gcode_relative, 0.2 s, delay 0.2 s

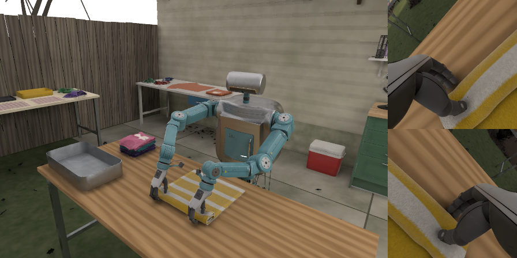R 675 -117 826, -21 -1 -98, 98 4 -21, 39, tips 15 20 124, 21 75 125, 4 74 125. L 675 123 827, -21 1 -98, -98 3 21, 40, tips 15 -19 124, 21 -75 126, 4 -74 125. Base. Camera 1403 690 1576, -72 -60 -34, -64 76 2

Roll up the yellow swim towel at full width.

T1 G91 G1 X0.0 Y0.0 Z0.0 A0.0 B0.0 C0.0 S40.5
T2 G91 G1 X-0.7 Y0.5 Z-0.6 A0.0 B0.0 C0.0 S40.9
